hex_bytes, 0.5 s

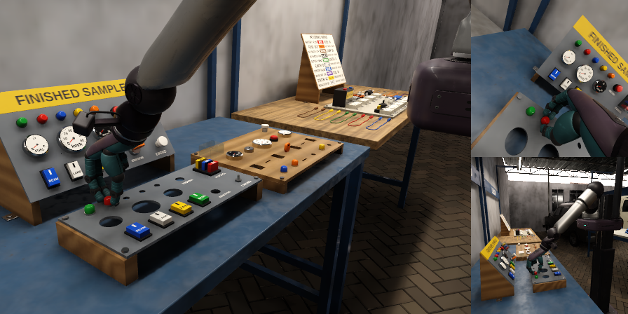R -223 301 616, 2 100 1, -82 1 58, 16, tips 16 30 124, 24 62 125, 6 61 126, -10 43 56, -22 42 51. Base. Camera 335, 1 33 94, 100 -4 0

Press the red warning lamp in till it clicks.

7FE8D07417F283A801BD47FE7FD7FF7FE81E7FE80082C7FB8078038578097E684D800800800
